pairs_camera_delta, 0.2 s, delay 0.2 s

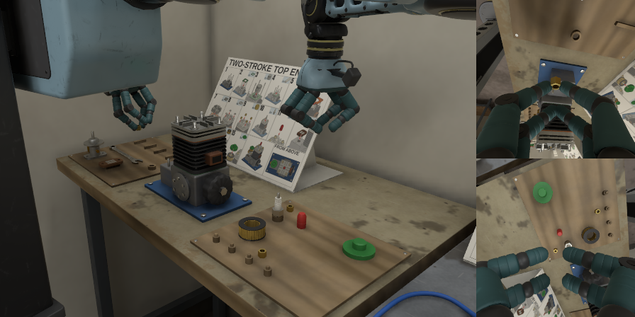R 143 -44 753, 0 94 35, -93 13 -36, 14, tips 19 -15 109, 19 15 109, -19 15 109, -19 -15 109. L -235 -90 1035, 38 93 3, 61 -27 74, 8, tips 19 12 131, 19 -12 131, -19 -4 130, -19 7 130. Base. Camera 412, 0 -94 -34

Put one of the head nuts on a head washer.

R: position x=+0 y=+0 z=+0 rotation rx=+0.1 ry=+0.0 rz=+0.0 grip=+1 thumb thumb_x=+0 thumb_y=+0 thumb_z=+0 index index_x=+0 index_y=+0 index_z=+0 middle middle_x=+0 middle_y=+0 middle_z=+0 ring ring_x=+0 ring_y=+0 ring_z=+0 | L: position x=+89 y=-37 z=-71 rotation rx=-0.1 ry=-16.5 rz=-6.1 grip=-8 thumb thumb_x=+0 thumb_y=-9 thumb_z=-3 index index_x=+1 index_y=+14 index_z=-6 middle middle_x=+0 middle_y=+12 middle_z=-6 ring ring_x=+0 ring_y=-12 ring_z=-5 | base forward=+0 left=+0 turn_left=+0.0
